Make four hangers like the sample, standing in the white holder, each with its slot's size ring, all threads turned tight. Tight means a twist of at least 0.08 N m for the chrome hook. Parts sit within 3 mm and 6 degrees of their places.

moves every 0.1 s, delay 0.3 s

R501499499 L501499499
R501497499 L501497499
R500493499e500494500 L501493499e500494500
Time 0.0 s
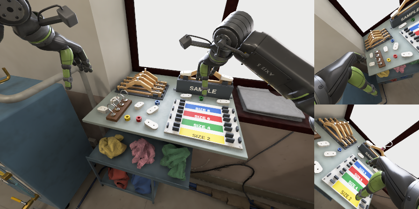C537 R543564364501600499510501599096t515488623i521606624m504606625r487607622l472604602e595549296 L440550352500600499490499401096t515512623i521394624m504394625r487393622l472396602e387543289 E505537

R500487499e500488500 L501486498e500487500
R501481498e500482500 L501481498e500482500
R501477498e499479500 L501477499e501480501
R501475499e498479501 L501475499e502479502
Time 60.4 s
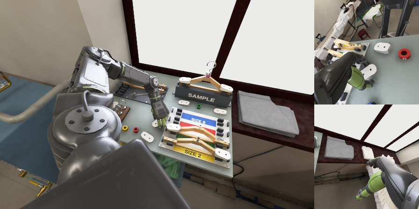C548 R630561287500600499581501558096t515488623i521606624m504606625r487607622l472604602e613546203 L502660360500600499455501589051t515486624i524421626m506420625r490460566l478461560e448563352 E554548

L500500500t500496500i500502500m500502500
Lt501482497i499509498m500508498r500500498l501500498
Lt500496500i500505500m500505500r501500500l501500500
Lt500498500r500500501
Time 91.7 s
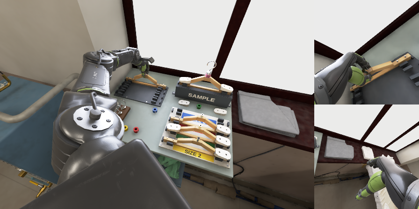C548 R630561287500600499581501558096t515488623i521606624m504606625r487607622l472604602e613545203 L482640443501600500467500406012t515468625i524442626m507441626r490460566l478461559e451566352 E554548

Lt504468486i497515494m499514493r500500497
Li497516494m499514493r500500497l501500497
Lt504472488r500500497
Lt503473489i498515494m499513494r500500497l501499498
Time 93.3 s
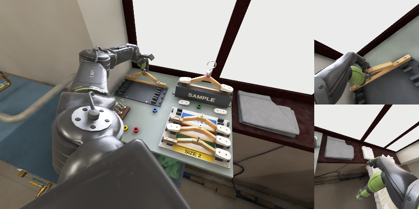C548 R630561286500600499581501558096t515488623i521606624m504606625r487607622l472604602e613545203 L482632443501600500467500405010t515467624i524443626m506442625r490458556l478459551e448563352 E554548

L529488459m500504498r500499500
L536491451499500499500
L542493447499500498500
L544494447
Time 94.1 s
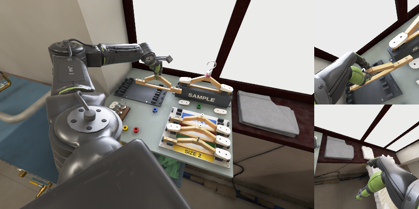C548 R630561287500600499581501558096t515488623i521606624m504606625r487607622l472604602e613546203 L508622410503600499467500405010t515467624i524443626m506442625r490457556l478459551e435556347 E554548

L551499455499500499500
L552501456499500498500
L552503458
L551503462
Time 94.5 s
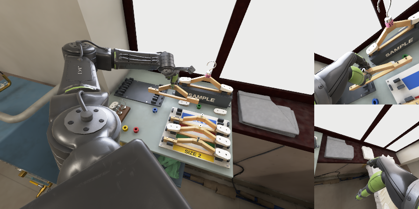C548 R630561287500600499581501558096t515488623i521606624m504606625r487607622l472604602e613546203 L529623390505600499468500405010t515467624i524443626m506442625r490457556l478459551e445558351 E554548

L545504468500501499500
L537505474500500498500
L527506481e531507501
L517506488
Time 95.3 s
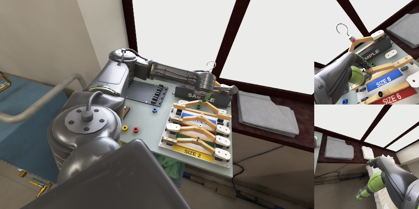C548 R630561287500600499581501558096t515488623i521606624m504606625r487607622l472604602e613545204 L559628368507600498468500405010t514467624i524443626m506442625r490457556l478459551e472567355 E554548

hold
hold
hold
L500499499
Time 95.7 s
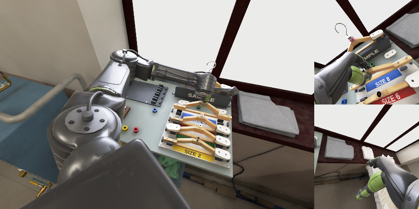C548 R630561287500600499581501558096t515488623i521606624m504606625r487607622l472604602e613545204 L560629368507600498468500405010t515467624i524443626m506442625r490457556l478459551e472567355 E554548

hold
hold
L499498499
hold
hold
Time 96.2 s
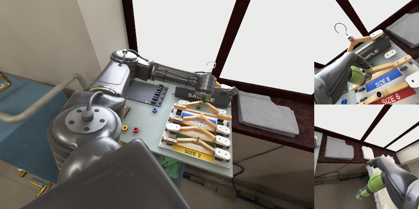C548 R630561287500600499581501558096t515488623i521606624m504606625r487607622l472604602e613546204 L560629368507600498468500405010t515467625i524443626m506442625r490457556l478459551e472567355 E554548

L500500499500499499500
L499501499499498498500
L499501499
L499502499
L500505499
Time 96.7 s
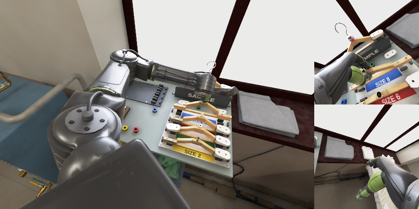C548 R630561287500600499581501558096t515488623i521606624m504606625r487607622l472604602e613546204 L559629368508600498469500405010t515467625i524443626m506442625r490457556l478459551e471567355 E554548

L500508499
L498509499
L497510499
L499508499501499502500
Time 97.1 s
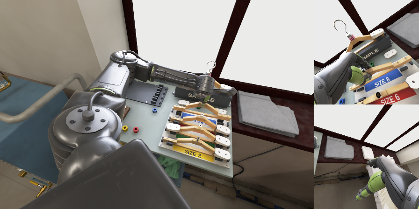C548 R630561287500600499581501558096t515488623i521606624m504606625r487607622l472604602e613546204 L559632368509600497469500405010t515467625i524443626m506442625r490457556l478459551e472569355 E554548

L502507498501500503500
L504507497502500504500
L505506497502500504500t501490497m500503499
L503503497501500503500
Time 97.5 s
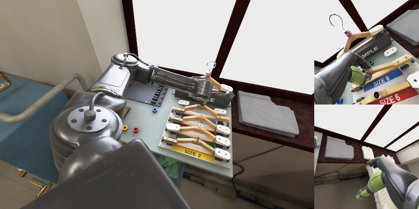C548 R630561287500600499581501558096t515488623i521606624m504606625r487607622l472604602e613546204 L559636369507600498470500405010t515467625i524443626m506442625r490457556l478459551e473570355 E554548

hold
hold
Lt501493498i499505498m500503499
Lt500498500i500502500m500501500
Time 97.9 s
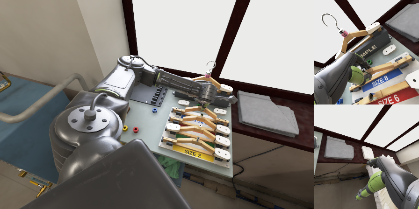C548 R630561287500600499581501558096t515488623i521606624m504606625r487607622l472604602e613546204 L560639368502600499470500405010t515467624i524443626m506442625r490457556l478459551e477572354 E554548

Lt500501500i500499500m500499500
Lt500503500i500497500m500497500
L500499499t500505500i500495500m500495500
Lt500515499i499482499m500484499r500502503l500500503
Lt500516500i500480500m500481500r500503504l500501503
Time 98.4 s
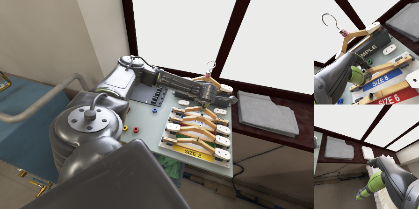C548 R630561287500600499581501558096t515488623i521606624m504606625r487607622l472604602e613546204 L560639368502600499469500405013t515469625i524442626m507441626r490457556l478459551e477572354 E554548

Lm500486500r500501505l501502506
Li500494500r500501503l500501503
Lr500500502l500500503
Lr500500502l500500502
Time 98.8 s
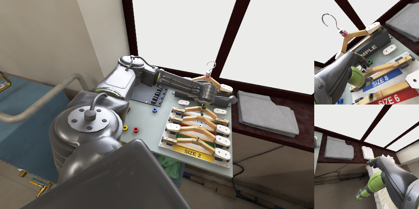C548 R630561287500600499581501558096t515488623i521606624m504606625r487607622l472604602e613546204 L560639368502600499469500405045t515483625i524423626m507423625r490459559l478459554e477572354 E554548

Lr500500502
Lr500500502
Lr500500502l501500501
Lr500500502
L500497499r500500502
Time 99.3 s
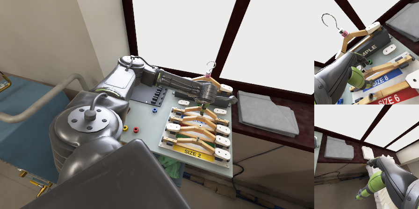C548 R630561287500600499581501558096t515488623i521606624m504606625r487607622l472604602e613546204 L560639368502600499469500405052t515487625i524420626m507420625r490460565l479460559e477572354 E554548

L500493499l500501501
L499482499
L498472499e498487503
L492468500500497500500e495486503
L483471501500494500500e487487503
L464476505500487500500
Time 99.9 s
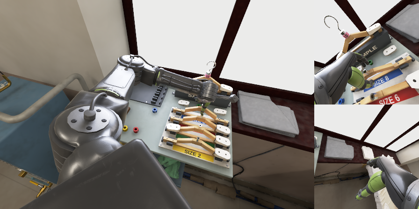C548 R630561287500600499581501558096t515488623i521606624m504606625r487607622l472604602e613546204 L560634368502600499469500405052t515487625i524420626m507420625r490460566l479461560e476568355 E554548

L446482509500481501500
L437487511500478500500
L433491511499477500500
L432494511499476501500
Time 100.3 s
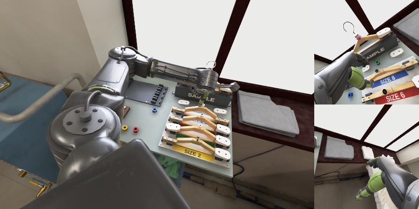C548 R630561287500600499581501558096t515488623i521606624m504606625r487607622l472604602e613545204 L549622370502600500484500401052t515487625i524420626m507420625r490460566l478461560e465563356 E554548

L432497511500476501500
L433498511500476501500
L433499511499476501500
L433500511499476501500
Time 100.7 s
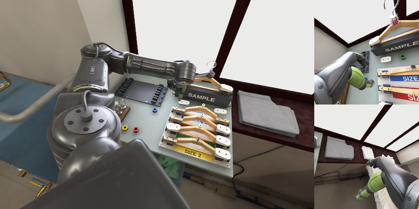C548 R630560287500600499581501558096t515488623i521606624m504606625r487607622l472604602e613545204 L520619376502600500519500402052t515487625i524420626m507420625r490460566l478461560e445559352 E554548

L433502511500476501500
L433503512500476501500
L433504511500477501500
L433505511500477500500
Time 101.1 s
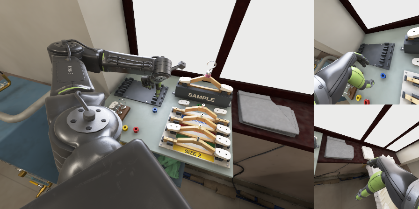C548 R630560287500600499581501558096t515488623i521606624m504606625r487607622l472604602e613545204 L491619382501600500553499415052t515487625i524420626m507420625r490460566l478461560e428553343 E554548

L435507511500477500500e481494483
L437510511500477501500e487496487
L440513510500479500500e492495491
L450516507500483500500e495499495
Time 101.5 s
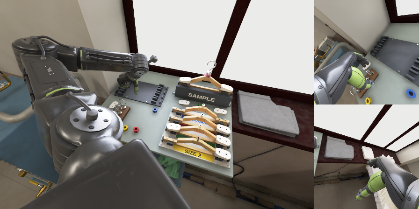C548 R630560287500600499581501558096t515488623i521606624m504606625r487607622l472604602e613545204 L461622388501600500579499439052t515487625i524420626m507420625r490460566l478461560e417548334 E554548

L463518505500487500500e501501501
L480527503500493501500e508504509
L493537500500497501500
L499539500
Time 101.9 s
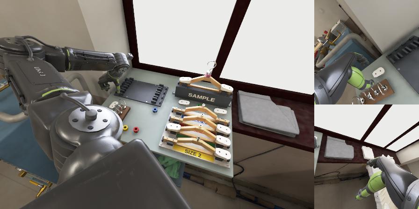C548 R631561287500600499581501558096t515488623i521606624m504606625r487607622l472604602e614546204 L438629392501600500594499465052t515487625i524420626m507420625r490460566l478461560e415547332 E554548

L500537499
L500527498
L500516498
L500507499
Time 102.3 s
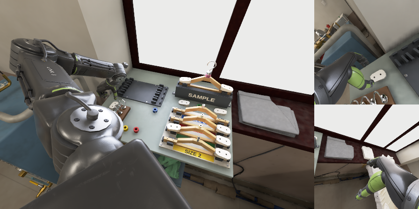C548 R631561287500600499581501558096t515488623i521606624m504606625r487607622l472604602e613546204 L434645393500600500595500470052t515487625i524420626m507420625r490460566l478461560e421551338 E554548

L500501499
hold
hold
L500507498
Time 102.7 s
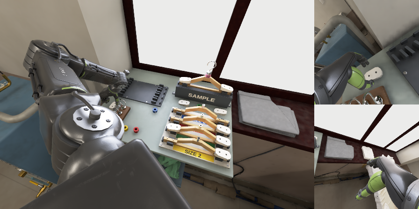C548 R630561287500600499581501558096t515488623i521606624m504606625r487607622l472604602e614546203 L434652393500600500595500470052t515487625i524420626m507420625r490460566l478461560e424552340 E554548

L500515498
L500516499
L500512499
hold
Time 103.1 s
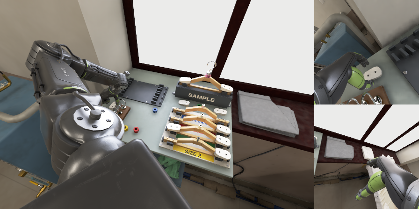C548 R631561287500600499581501558096t515488623i521606624m504606625r487607622l472604602e613546204 L434656393500600500595500470052t515487625i524420626m507420625r490460566l478461560e425554341 E554548

L500500498
hold
hold
L500499500t500494500i500506500m500506500
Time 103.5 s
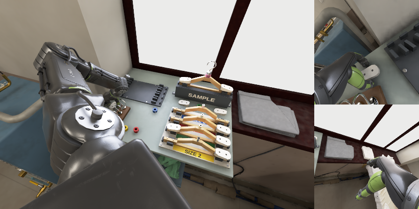C548 R630561287500600499581501558096t515488623i521606624m504606625r487607622l472604602e613546203 L434660393500600500595500470052t515487625i524420626m507420625r490460566l478461560e427555342 E554548

L501500500t501496499i500502499m500502499
Lt501481497i499509499m499509498r500500498l500499498
Lt500496500i500506500m500505500r500501500l501500500
Lt500498501r500500501
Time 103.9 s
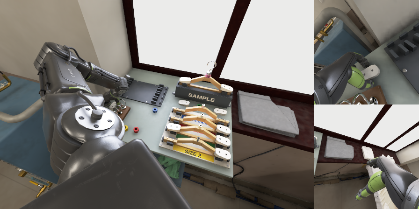C548 R631561287500600499581501558096t515488623i521606624m504606625r487607622l472604602e613546204 L434660393500600500595500470044t515483625i524424626m507424625r490460566l478461560e428556343 E554548

Lt500496500i500503500m500502500r500500501
L500499499t502476493i499509498m499509497r500499498l500499498
Lt504462485i498516495m499516494r500500497l500500497
Lt504467486r500500497
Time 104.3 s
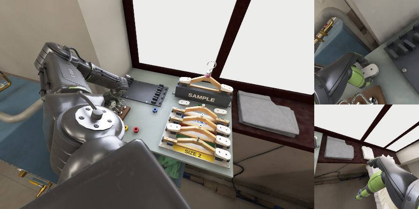C548 R630561287500600499581501558096t515488623i521606624m504606625r487607622l472604602e613546204 L434660393500600500595500470034t515477625i524428626m506428625r490460566l479461560e428556343 E554548

Lt504468488i498519495m500517494r500500497l501500497
L499496499t503474491i499516496m500514496r500500497
L499484499t502480494i499513497m500511497r500500497l501499498
L500470499t501483495i499511498m500509498r500500497l500500498
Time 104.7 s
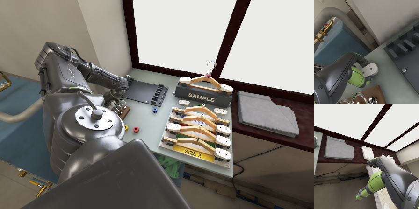C548 R630561287500600499581501558096t515488623i521606624m504606625r487607622l472604602e613546204 L434660393500600500595500470030t515473624i523428625m506429625r490460563l479461556e428556343 E554548

L500458498t501485496i499509498m500508498l500500498
L500452498t501487497i499508499m500507498r500499497l500500498
L503457498500501500500t501488497i499507499l500499498
L509465497500503500500t501489498m499506499e488497489
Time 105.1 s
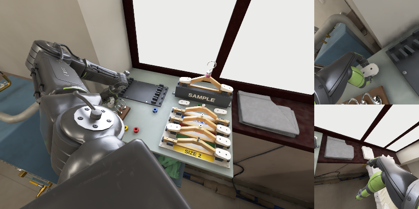C548 R630561287500600499581501558096t515488623i521606624m504606625r487607622l472604602e613546203 L434649393500600500595500470031t515474624i524428625m507429625r490460559l479460553e422551338 E554548

L525472494500507500500t501490498i500506499r499499499l500499499e494500494
L542476490500512500500m500505499l500499499
L554479486500516500500t501490498r499499499
L560482486500517500500i499505499m500504498r500499499
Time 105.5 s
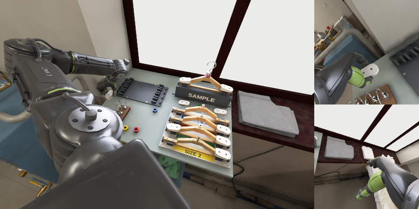C548 R631561287500600499581501558096t515488623i521606624m504606625r487607622l472604602e614546204 L439633392500600500593500464032t515475624i524429626m506429626r490459557l479459552e417549333 E554548

L562485485500518500500r500498499
L562487485500519500500
L561489485500519500500m500504499
L562489485500518500500
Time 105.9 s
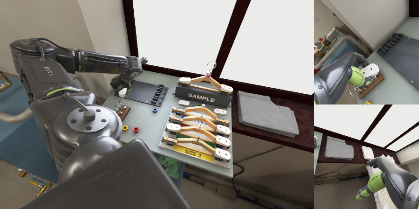C548 R631561287500600499581501558096t515488623i521606624m504606625r487607622l472604602e613546204 L465625386500600500581500442032t515475624i524429626m506429625r490457556l478459551e421550338 E554548

L562490485500518500500
L562491485500519499500
L562492485500519499500
L562493485500518500500
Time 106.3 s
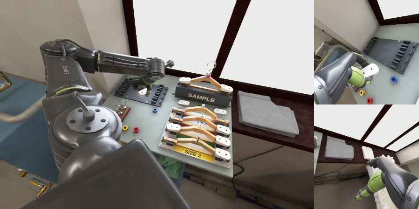C548 R630561287500600499581501558096t515488623i521606624m504606625r487607622l472604602e613546204 L492621380499600500561501421032t515475624i523429626m507429625r490457556l478459551e434556347 E554548

L563493485500519500500e547506515
L562494485500519500500
L562494485501519499500
L563495484501519499500
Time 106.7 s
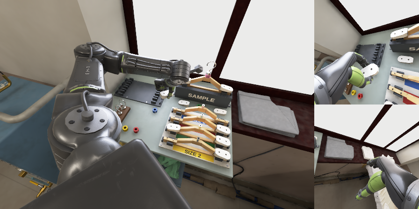C548 R630561287500600499581501558096t515488623i521606624m504606625r487607622l472604602e613546204 L520618373499600500536500407032t515475624i523429626m507429625r490457556l478459551e453560354 E554548

L562497485500518500500
L563498485500518500500
L563499485501519499500e548502495
L561500485501519499500e543500493
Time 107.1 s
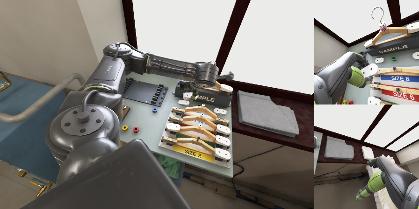C548 R630561287500600499581501558096t515488623i521606624m504606625r487607622l472604602e613545204 L547617367499600500508500400032t515475624i523429626m507429625r490457556l478459551e474562356 E554548

L556503486500517499500e542503490
L550506487500515499500e537504489
L539510490500512499500
L527515493501509499500
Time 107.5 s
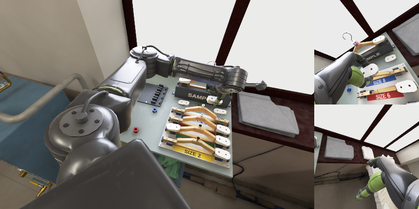C548 R630561287500600499581501558096t515488623i521606624m504606625r487607622l472604602e613545204 L574618360500600500480500402032t515475624i523429626m507429625r490457556l478459551e494563353 E554548

L514527497
L503537499500501499500
L499538500
L498534500e504516494
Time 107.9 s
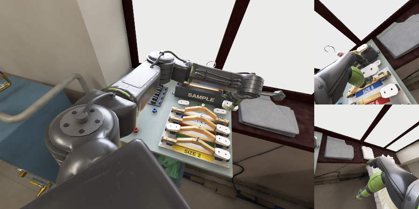C548 R630561287500600499581501558096t515488623i521606624m504606625r487607622l472604602e612545204 L587626357500600501467501406032t515475624i523429626m507429625r490457556l478459551e503567349 E554548

L498526500e504510495
L499516500
L499507499
hold
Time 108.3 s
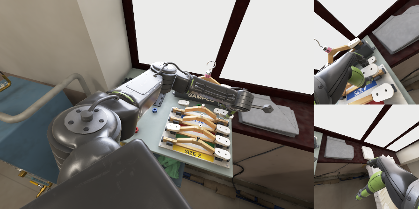C548 R630561287500600499581501558096t515488623i521606624m504606625r487607622l472604602e613546204 L587641357501600500467501406032t515475624i523429626m507429625r490457556l478459551e504574346 E554548

hold
hold
hold
hold
L499502500m500503500
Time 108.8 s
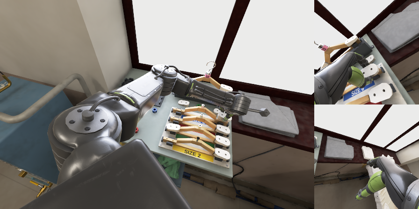C548 R630561287500600499581501558096t515488623i521606624m504606625r487607622l472604602e613546204 L587643357501600501467501406032t515475624i523429626m507429625r490457556l478459551e504575346 E554548

L499506501499500501500
L499508500
L499508499
L499508499
L499507499
L499505499
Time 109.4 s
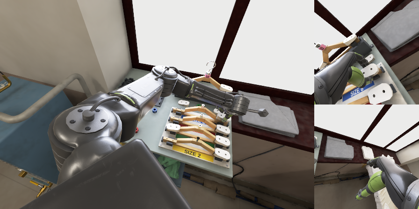C548 R630561287500600499581501558096t515488623i521606624m504606625r487607622l472604602e613546204 L587646358500600499467499406032t515475624i524428626m507429626r490457556l478459551e505577345 E554548

L499503499
hold
hold
hold
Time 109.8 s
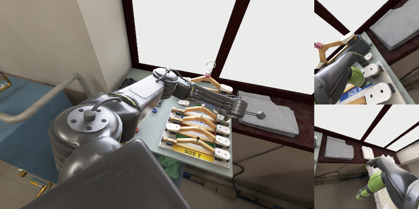C548 R630561287500600499581501558096t515488623i521606624m504606625r487607622l472604602e613546204 L587650358500600500467500406032t515475624i524428626m507429626r490457556l478459551e505578345 E554548

hold
L499499500
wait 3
Lt501495499i500503499m500502499
Lt500501500i500501500m500501500
Lt500502500i500498500m500498500
L499496499t500504500i500496500m500495500
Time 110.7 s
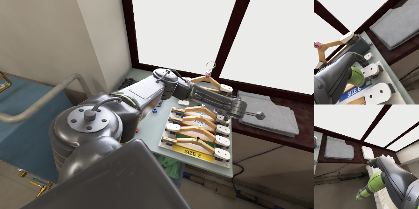C548 R630561287500600499581501558096t515488623i521606624m504606625r487607622l472604602e613546204 L587650358500600500467500406032t515475624i524428626m507429626r490457556l478459551e505578345 E554548

L498484499i500496500
L496469499t500503500i500498500r500501502l500501501
L485457498m499500500r500502504l500501503e486479513
L471453498500499500500i500501500m500501500r500504505l501502506e474476517
